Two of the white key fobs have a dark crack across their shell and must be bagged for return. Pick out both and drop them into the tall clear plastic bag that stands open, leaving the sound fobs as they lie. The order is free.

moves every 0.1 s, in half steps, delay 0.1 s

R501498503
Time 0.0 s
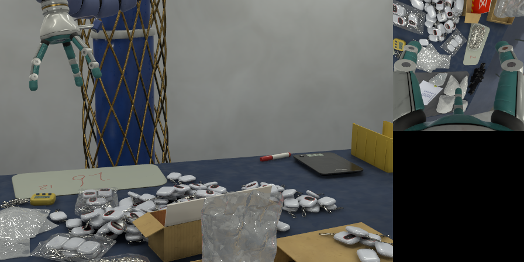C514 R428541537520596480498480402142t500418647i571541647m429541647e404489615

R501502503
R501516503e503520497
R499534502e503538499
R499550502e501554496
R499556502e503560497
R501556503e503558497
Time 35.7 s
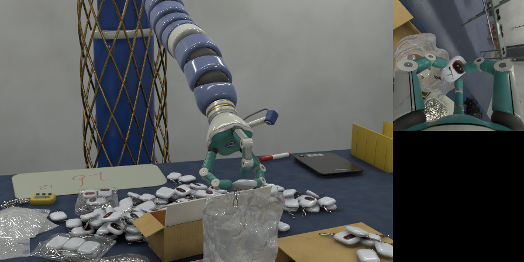C514 R521577466522561424427458446038t500467635i517510629m476514633e489519584

Rt500490512i513507511m488507511
Rt500494506m490506511
Rt500497502i512507511
Ri508504505
Ri505503503
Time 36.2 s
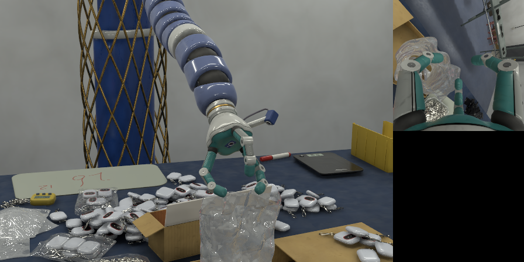C514 R521577466522561424427458446064t500460644i533519642m464521644e489519584

Rt500498500
Rt500499499
Rt500500499
hold
hold
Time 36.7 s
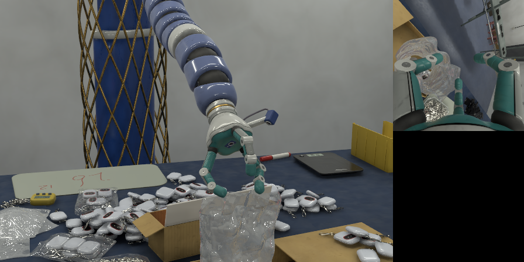C514 R521577466522561424427458446066t500459643i535520643m464521644e489519584

hold
hold
hold
R495486513t500488503i511506503m490506503
R491474524t500483503i515509503m485508503
R489466536
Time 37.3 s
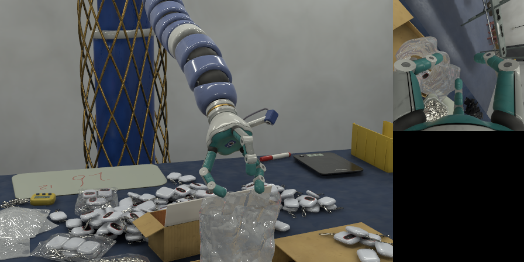C514 R521576467522561424427458446079t500452645i541524645m459524646e488522587

R486458544
R483460558
R480458567502502501500
R479468580506500502500
R476476587508500503500
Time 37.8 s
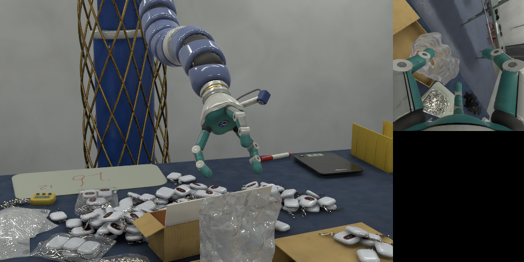C514 R517567479521562424427459446100t500442646i550529646m449529647e483530599

R474486599509500503500e434516557
R471486607509500503500e424514557
R470482617511500504500
R471478626513500505500
R476484604
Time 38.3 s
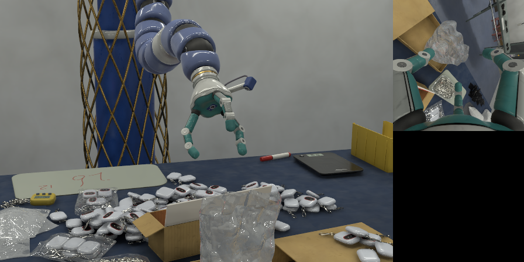C514 R511564501520567428427461443100t500442646i550529646m449529647e469535612

R483490570508500503500
R488498545
hold
R497498508
hold
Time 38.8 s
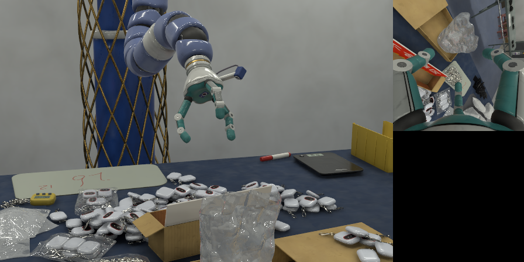C514 R508563514519570431428462442100t500442646i550529646m449529647e466537618

hold
hold
hold
hold
hold
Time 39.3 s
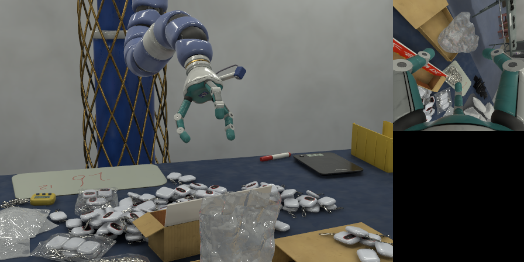C514 R508563513519570431428462442100t500442646i550529646m449529647e466537617

hold
hold
hold
hold
hold
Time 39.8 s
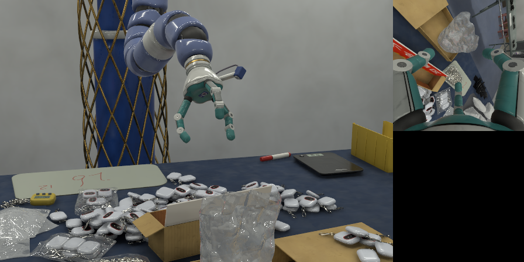C514 R508563513519570431428462442100t500442646i550529646m449529647e466537617

done
